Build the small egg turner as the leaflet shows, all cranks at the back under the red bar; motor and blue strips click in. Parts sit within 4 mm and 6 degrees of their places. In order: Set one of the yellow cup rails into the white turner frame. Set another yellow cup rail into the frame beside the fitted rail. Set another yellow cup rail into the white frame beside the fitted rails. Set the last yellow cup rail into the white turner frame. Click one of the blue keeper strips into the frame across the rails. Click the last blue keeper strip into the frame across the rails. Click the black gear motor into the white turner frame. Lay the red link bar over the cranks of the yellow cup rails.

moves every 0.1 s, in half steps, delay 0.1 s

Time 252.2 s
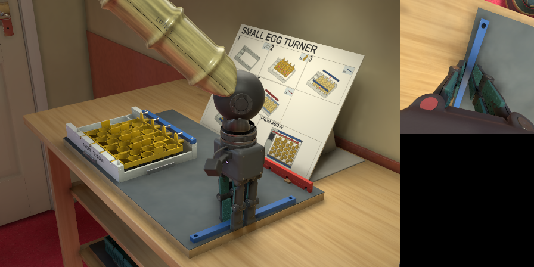C523 R517631461499600500446500584021e426494458

R499500502500502500486
hold
hold
hold
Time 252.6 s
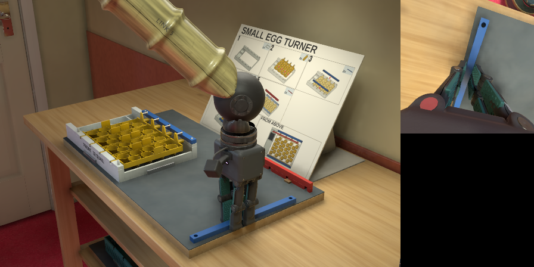C523 R517631462499600500446500584013e426495458

hold
hold
R497496501
R497492501
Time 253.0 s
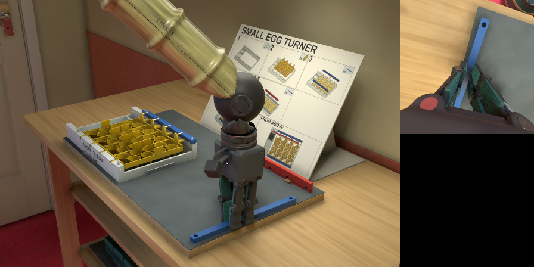C523 R517631461499600500446500584013e426495458

R498482499
R500460500
R499440502
R497434501
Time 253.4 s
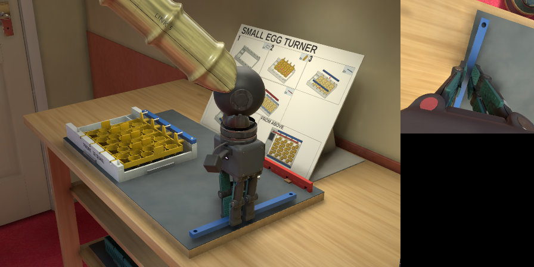C523 R518627461499600500446500584013e424493457

R494440503500498500500
R485462512500490500500
R471484525500482500500
R445494548500466500500
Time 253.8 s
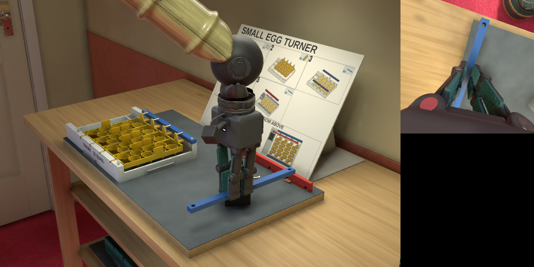C523 R516615463500600500444500583013e419487456

R422496567500454500500
R407496578500446500500
R403496582499440502500
R402498584499440502500
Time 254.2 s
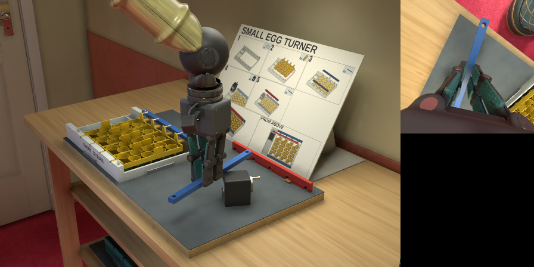C523 R501615476500600500420500560013e410480457

R403500587502440501500e457472504
R401500586502440501500e462476503
R399498585501440503500e466480500
R402498584501440503500
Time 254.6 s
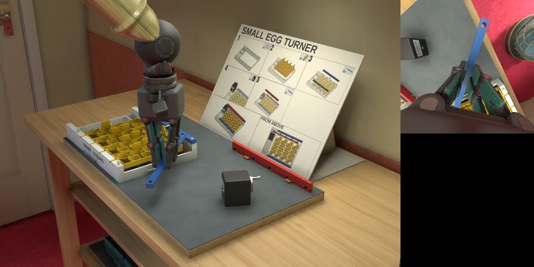C523 R479615495500600499402501519013e400473458

R403500585501440503500
R403498585502440501500
R405498581502442501500
R417500572502450501500
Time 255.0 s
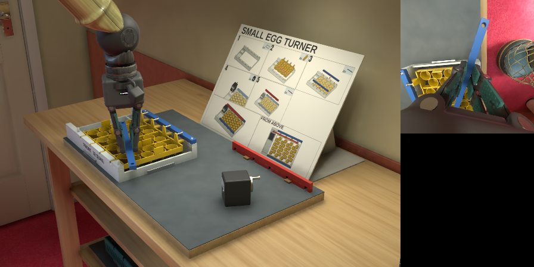C523 R458615513500600499404500473013e393470460

R436504557501460503500
R462512534501476503500
R483516516501490503500
R493510505502496501500
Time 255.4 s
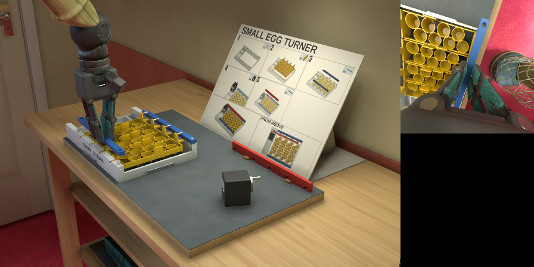C523 R444616525500600499416500446013e391469462

hold
hold
R500500500
hold
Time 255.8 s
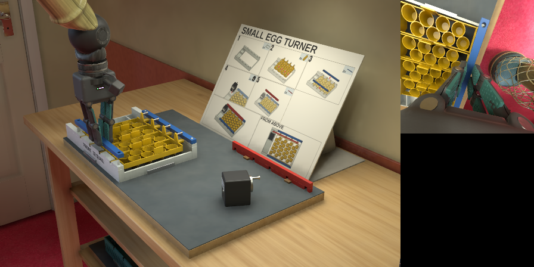C523 R443617526500600500417500444013e392470462

hold
hold
hold
hold
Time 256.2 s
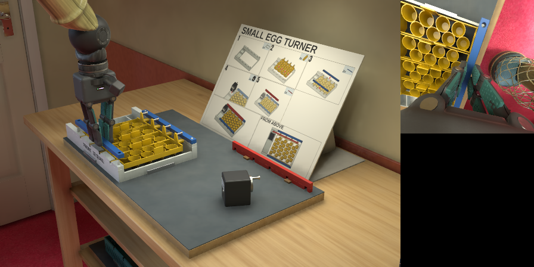C523 R443617526500600500417500444013e393470463

R501500498
hold
hold
hold
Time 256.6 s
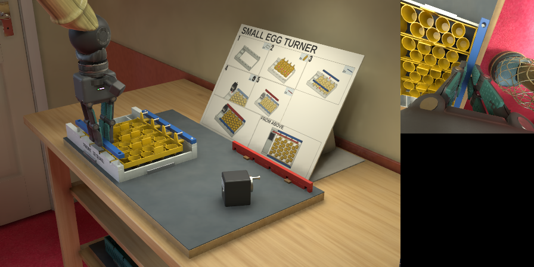C523 R443617526500600500417500444013e393470462

hold
hold
hold
hold
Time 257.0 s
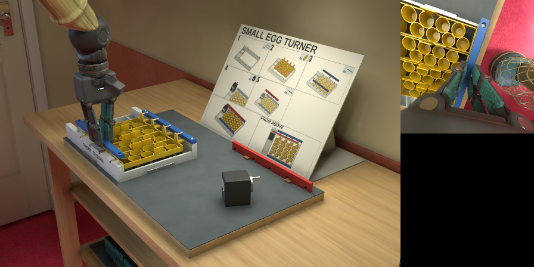C523 R443617526500600500417500444013e393470462

hold
hold
hold
hold
